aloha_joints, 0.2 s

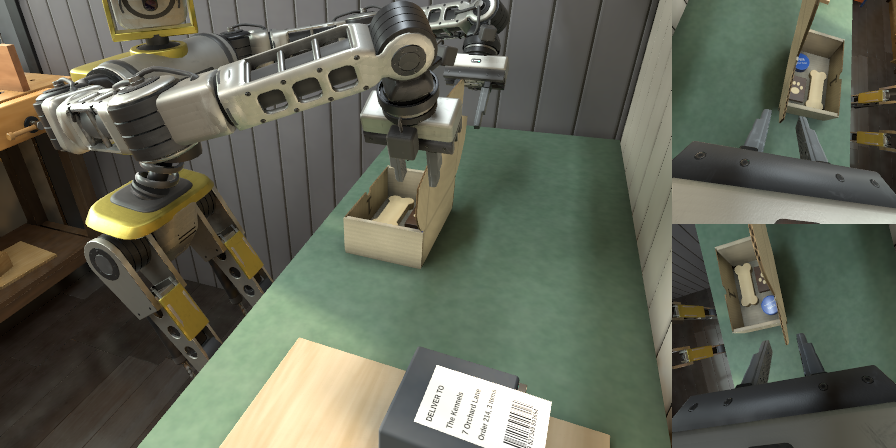R joints 102 23 -83 47 -67 95 -61, 583 -134 196, -1 42 -91, 100 0 -1, 36. L joints 96 35 -83 51 -56 89 -70, 581 185 163, -1 -61 -79, -100 -1 1, 36. Torso joints 353. Base. Camera 751 -729 492, -38 77 -52, 91 42 -4
[1.671, 0.602, -1.453, 0.891, -0.984, 1.551, -1.217, 0.33, 1.779, 0.400, -1.457, 0.823, -1.163, 1.655, -1.066, 0.32, 0.353, 0.000, 0.000, 0.000]

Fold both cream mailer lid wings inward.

[1.665, 0.602, -1.509, 0.948, -0.951, 1.470, -1.204, 0.20, 1.747, 0.409, -1.458, 0.873, -1.169, 1.606, -1.043, 0.20, 0.348, 0.000, 0.000, 0.000]
